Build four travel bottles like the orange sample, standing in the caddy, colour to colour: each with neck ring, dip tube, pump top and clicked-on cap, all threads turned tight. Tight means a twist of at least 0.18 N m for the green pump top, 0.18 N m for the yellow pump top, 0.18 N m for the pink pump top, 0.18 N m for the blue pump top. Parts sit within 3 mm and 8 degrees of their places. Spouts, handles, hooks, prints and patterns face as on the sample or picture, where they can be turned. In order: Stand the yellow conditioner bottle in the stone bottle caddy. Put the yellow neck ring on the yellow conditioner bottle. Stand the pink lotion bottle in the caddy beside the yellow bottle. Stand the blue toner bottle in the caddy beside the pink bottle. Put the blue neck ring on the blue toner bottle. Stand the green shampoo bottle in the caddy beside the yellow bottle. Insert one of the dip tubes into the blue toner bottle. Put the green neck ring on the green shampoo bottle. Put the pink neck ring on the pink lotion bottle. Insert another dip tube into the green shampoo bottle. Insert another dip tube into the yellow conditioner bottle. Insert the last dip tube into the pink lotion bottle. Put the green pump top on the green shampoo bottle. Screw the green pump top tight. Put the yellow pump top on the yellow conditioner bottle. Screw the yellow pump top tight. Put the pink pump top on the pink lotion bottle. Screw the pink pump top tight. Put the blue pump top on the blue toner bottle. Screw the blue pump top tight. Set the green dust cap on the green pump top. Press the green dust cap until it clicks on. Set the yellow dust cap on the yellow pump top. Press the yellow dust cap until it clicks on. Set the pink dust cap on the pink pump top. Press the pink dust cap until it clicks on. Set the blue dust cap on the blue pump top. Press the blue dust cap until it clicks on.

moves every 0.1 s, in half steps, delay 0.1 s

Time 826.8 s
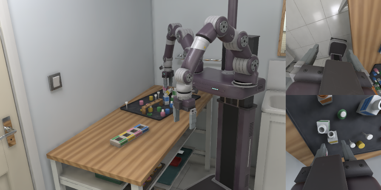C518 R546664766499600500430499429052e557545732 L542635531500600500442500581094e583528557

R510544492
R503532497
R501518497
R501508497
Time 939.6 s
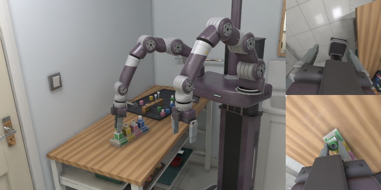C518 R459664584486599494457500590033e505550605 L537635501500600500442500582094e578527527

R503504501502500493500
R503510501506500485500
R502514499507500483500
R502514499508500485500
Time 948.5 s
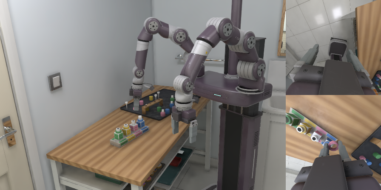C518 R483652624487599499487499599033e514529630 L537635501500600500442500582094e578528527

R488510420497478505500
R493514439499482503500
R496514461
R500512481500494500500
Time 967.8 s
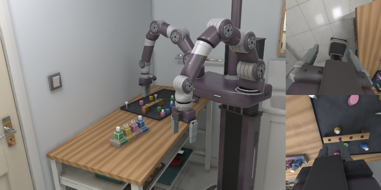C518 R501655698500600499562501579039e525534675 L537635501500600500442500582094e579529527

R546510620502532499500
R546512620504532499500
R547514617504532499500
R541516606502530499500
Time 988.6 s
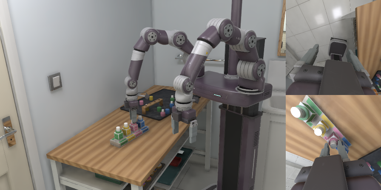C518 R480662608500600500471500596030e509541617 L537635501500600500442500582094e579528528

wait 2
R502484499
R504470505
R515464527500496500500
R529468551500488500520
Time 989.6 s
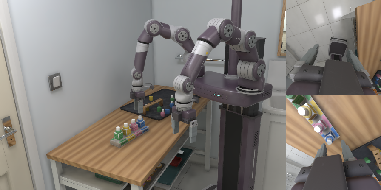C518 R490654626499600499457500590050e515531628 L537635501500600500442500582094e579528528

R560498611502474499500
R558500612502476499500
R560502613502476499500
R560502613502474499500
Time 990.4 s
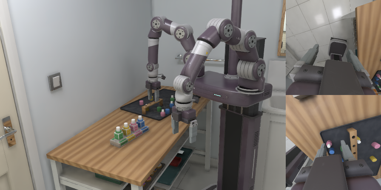C518 R514655672500600499427500569050e526528663 L537635501500600500442500582094e579529527

R560508613502474499500
R562508612502476499500
R562508612504476499500
R562510612504474499500
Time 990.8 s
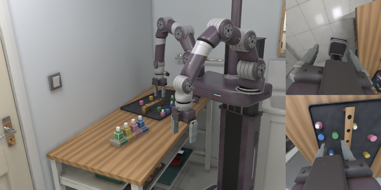C518 R526657696499600499416500554050e536531680 L537635501500600500442500582094e579529527

R561514610502474499500
R560514611502476499500
R560516611503476497500
R559518609503476497500
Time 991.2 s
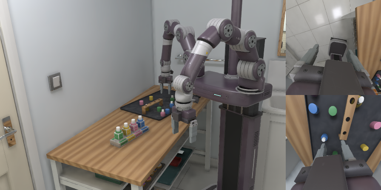C518 R539660722500600499407500535050e550539696 L537635501500600500442500582094e579529527

R553520598502478499500
R546520584502480499500
R536520566504484499500
R527520550504488499500
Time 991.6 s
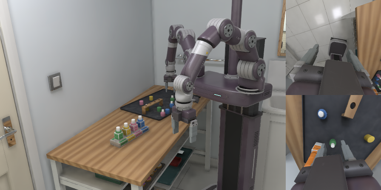C518 R548664738500600499403500523050e556546703 L537635501500600500442500582094e579529527

R517518532502494499500
R509514516
hold
hold
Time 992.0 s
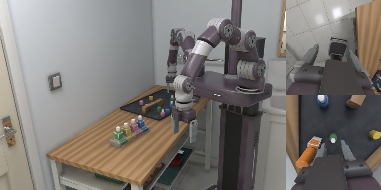C518 R551668744500600500402500519050e559552707 L537635501500600500442500582094e579529527

hold
hold
R502500499500498500500
hold
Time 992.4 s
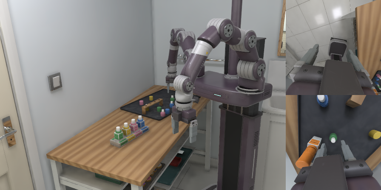C518 R551668744500600500402500519050e559552706 L537635501500600500442500582094e579529527

hold
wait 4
R499498496
hold
R501498497
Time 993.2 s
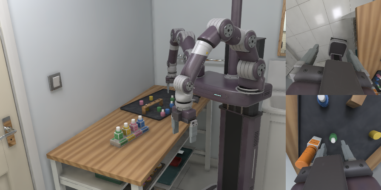C518 R551668744500600500402500518050e558552706 L537635501500600500442500582094e579529527

hold
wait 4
R501512497
R501528496
R501546496
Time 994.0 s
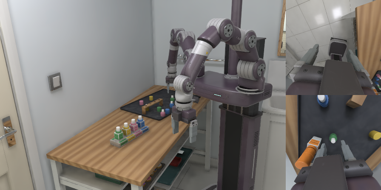C518 R551669744500600500402500518050e558553707 L537635501500600500442500582094e579529527

R501554497
R501550497
R502538499
R502522499
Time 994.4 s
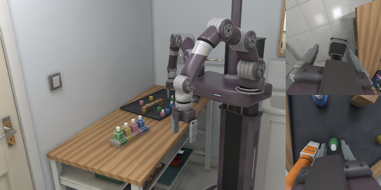C518 R551680743500600499402500518050e558562709 L537635501500600500442500582094e579529527

R502510499
R501502497
hold
hold
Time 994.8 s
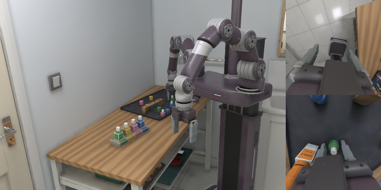C518 R551683743500600500402500518050e558565710 L537635501500600500442500582094e579529527

R500498500500500500475
R502500499
R501500497
R501500497
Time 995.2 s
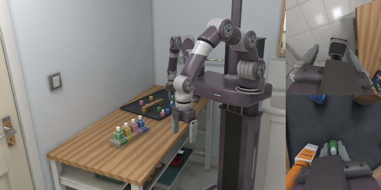C518 R551683743500600500402500518031e558565710 L537635501500600500442500582094e579529527

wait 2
R501484497500500500490
R500468494
R491452480500494500500
R478442459500486500500
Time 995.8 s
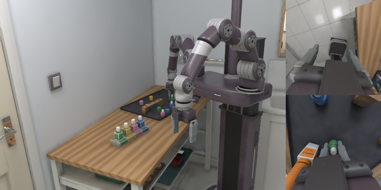C518 R551680743500600500402500518031e558562709 L537635501500600500442500582094e579529527

R461440433500476500500
R449444409498470501500
R442452395498464501500
R441460391498462501500
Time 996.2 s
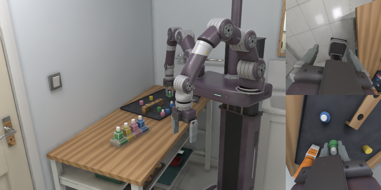C518 R542667727500600501400500499031e550544699 L537635501500600500442500582094e579529527

R439466390498462501500
R439468390498462501500
R438472388498462501500
R440476387498462501500
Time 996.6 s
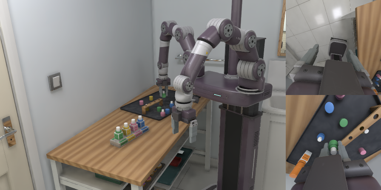C518 R530661707500600501403501475031e541537689 L537635501500600500442500582094e579529527

R438478388498462501500
R438478388498462501500
R437480386498460501500
R437480386498460501500
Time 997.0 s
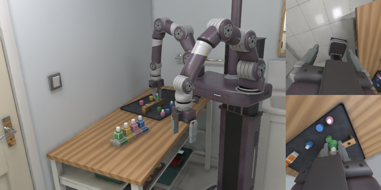C518 R517656684501600501414501450031e530531672 L537635501500600500442500582094e579529528

R439482383496460501500
R439484383497462503500
R439486385499462503500
R439486385498460501500
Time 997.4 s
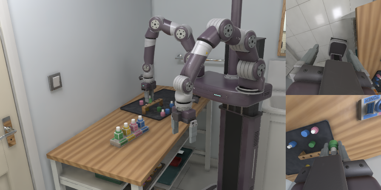C518 R502653658500600501434501425031e520528649 L537635501500600500442500582094e579529528

R437486386496460501500
R437488386496462501500
R439490385498462501500
R437490384498460501500
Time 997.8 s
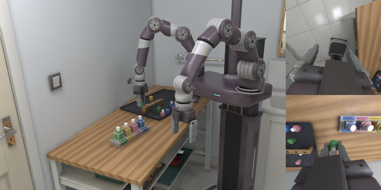C518 R489650634500600501458501409031e516529632 L537635501500600500442500582094e579529528

R437490384498460501500
R439492385498462501500
R439496385496462501500
R438498388496462501500
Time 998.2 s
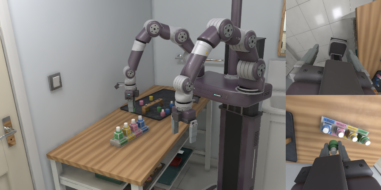C518 R477649614501600501482502402031e513532622 L537635501500600500442500582094e579528528

R443502397498464501500
R452504411499468503500
R462508428499474503500
R472510446499482503500
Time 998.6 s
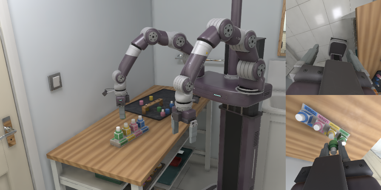C518 R465650592501600501507501400031e509541610 L537635501500600500442500582094e579528528

R482512466498488501500
R490512482
R496506493
hold
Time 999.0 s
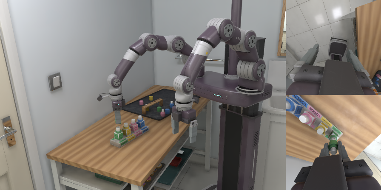C518 R460653584501600501517500401031e507548606 L537635501500600500442500582094e579528528

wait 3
R503498501
R503498503
hold
hold
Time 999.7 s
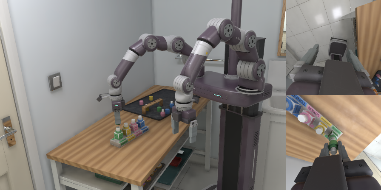C518 R460653584500600500517500401031e507548606 L537635501500600500442500582094e579528528

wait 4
R501506502
R499514503
R496522501498500501500
R496526501
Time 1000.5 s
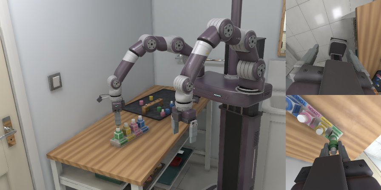C518 R460655584501600500517500401031e506550606 L537635501500600500442500582094e579528528

R501524502
R501516502501502502500
R503510501500514500500
R502506499500528500500
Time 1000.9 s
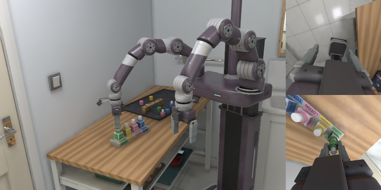C518 R459660585500600500516500401031e505553606 L537635501500600500442500582094e579528528

R502504499500536500500
R503502501500536500500
R503504501500522500500
R502504499500508500500
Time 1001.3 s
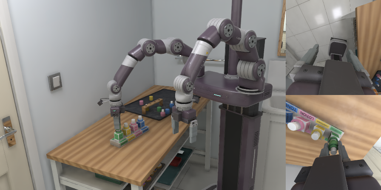C518 R459661585500600500491500400031e504555605 L538635501500600500442500582094e579528528

hold
hold
R502502499499496503500
R502502499499490503500
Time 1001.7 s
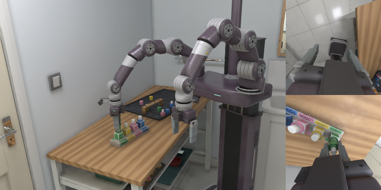C518 R459661585501600500489500401031e504555605 L537635501500600500442500582094e579529528

R503500501500484500500
R503498501500480500500
R503496501500476500500
R503494501500476500500
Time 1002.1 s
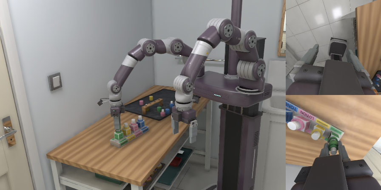C518 R459661585500600500502500400031e505554605 L537635501500600500442500582094e579528528

R503492501500480500500
R503492501500484500500
R502496499500490500500
R502498499500494500500
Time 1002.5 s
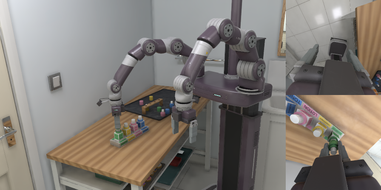C518 R459660585500600500516500401031e505554606 L537635501500600500442500582094e579528528

hold
hold
hold
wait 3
R503500501501502502500
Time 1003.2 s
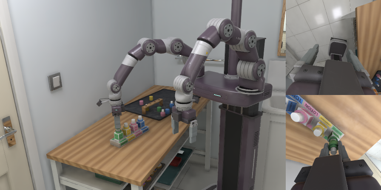C518 R459660585500600500517500402031e505554606 L537635501500600500442500582094e579528528

R503502501501516502500
R504504501500530500500
R502506499500536500500
R502504499500534500500
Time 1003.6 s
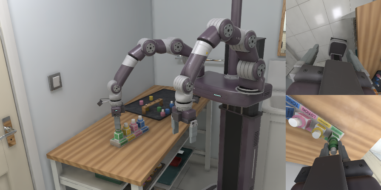C518 R459661585500600500499500400031e505554605 L537635501500600500442500582094e579528528

R503500501500522500500
R503498501
hold
hold
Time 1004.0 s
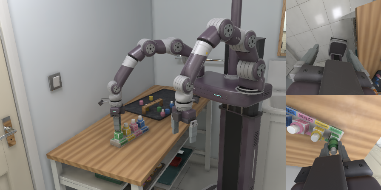C518 R459662585500600500489500401031e505555605 L537635501500600500442500582094e579528528

R503500501500548500500
R503502501498594501500
R503502501498612501500
R501500502500614500500
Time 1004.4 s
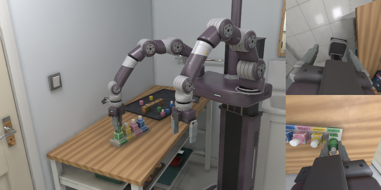C518 R459662585500600500440500420031e505555605 L537635501500600500442500582094e579528528

R500500500500616500500
R500500500498616501500
R500500500499614503500
R501500502499614503500
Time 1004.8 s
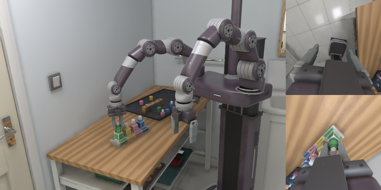C518 R460662585500600500402501482031e504555605 L537635501500600500442500582094e579528528

R500500500498616501500
R500500500498616501500
R500500500499614503500
R502500499499614503500
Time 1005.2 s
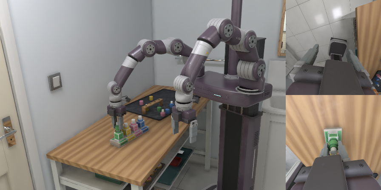C518 R460662585500600500428500570031e505555605 L537635501500600500442500582094e579528528

R501500502498616501500
R500500500498616501500
R500500500500614500500
R500500500500614500500
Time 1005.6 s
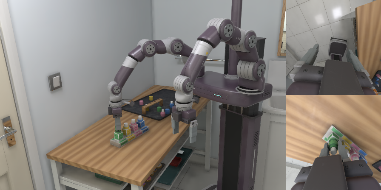C518 R460663585500600500505499600031e505556605 L537635501500600500442500582094e579528528

R500500500499614503500
R503500501499616503500
R502500499498616501500
R500500500498614501500
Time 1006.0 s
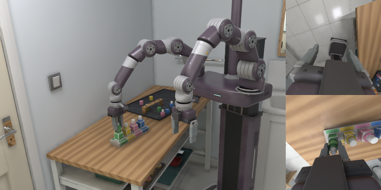C518 R460663584500600500571500570031e505555605 L537635501500600500442500582094e579528528

R500500500498614501500
R500500500498614501500
R500500500499616503500
R500500500499616503500
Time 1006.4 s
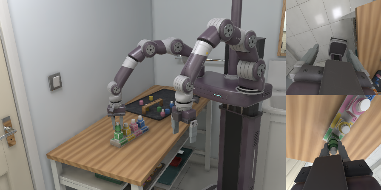C518 R460663584501600501600499493031e505556605 L537635501500600500442500582094e579528528

R500500500499614503500
R500500500498606501510
R500500500498568501507
R501500502501526502500
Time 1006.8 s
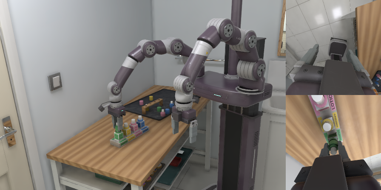C518 R459663584501600500566500425041e505556605 L537635501500600500442500582094e579528528

R503498501501504502500
R503496501501492502500
R503498501500450500500
R503498501500404500500
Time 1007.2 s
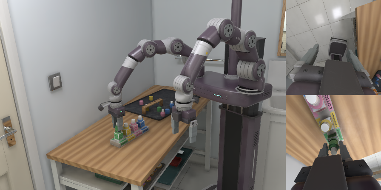C518 R459663585500600500567501425038e505556605 L537635501500600500442500582094e579528528

R503498501500384500500
R503498501500380500500
R503498501500378500500
R502498499501378502500
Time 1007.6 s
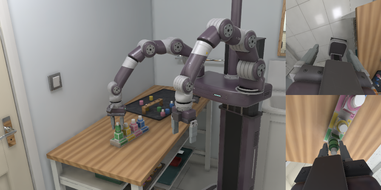C518 R459663585500600500600500500038e505556605 L537635501500600500442500582094e579528528

R502498499501380502500
R503498501502380499500
R503498501502380499500
R502498499500378500500
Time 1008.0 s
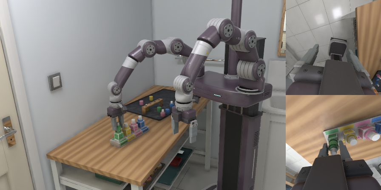C518 R459663585500600500563500578038e505556605 L537635501500600500442500582094e579528528

R502498499500378500500
R503498501501380502500
R503498501501380502500
R503496501502380499500
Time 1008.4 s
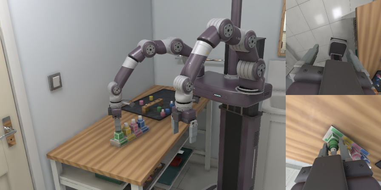C518 R459663584500600500468500595038e505556605 L537635501500600500442500582094e579528528

R503498501502380499500
R500498500501378502500
R500498500501378502500
R503498501500380500500
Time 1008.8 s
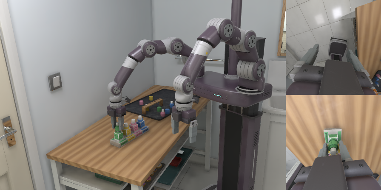C518 R459663584500600500410500544038e505556605 L537635501500600500442500582094e579528528

R503498501502380499500
R503498501501380502500
R502498499501378502500
R503498501501380502500
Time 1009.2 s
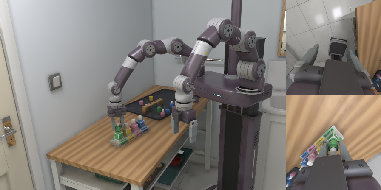C518 R459663585500600500414500448038e505556605 L537635501500600500442500582094e579528528

R503498501500380500500
R503498501502380499500
R502498499503378501500
R502498499501386502486
